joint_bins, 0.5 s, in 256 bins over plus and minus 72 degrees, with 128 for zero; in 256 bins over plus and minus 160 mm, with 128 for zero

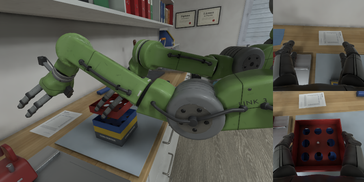R joints -52 0 72 34 1 -86 151, 533 222 153, 63 18 -76, 28 -96 0, 126, tips 18 -72 146, 18 70 148, -18 75 143, -18 -76 142. L joints 20 -10 68 61 156 82 -114, 655 407 209, 72 26 -64, 34 -94 0, 126, tips 18 74 147, 18 -74 147, -18 -74 147, -18 74 147. Torso joints 752. Base. Camera 123 484 389, 66 -65 -37, -72 -69 -7

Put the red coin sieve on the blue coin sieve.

128 128 122 127 124 136 128 224 128 128 128 128 128 128 128 129 128 128 127 128 128 128 128 128 128 128 128 255 128 128 128 128 128 128 128 128 128 128 128 128 128 128 128 128
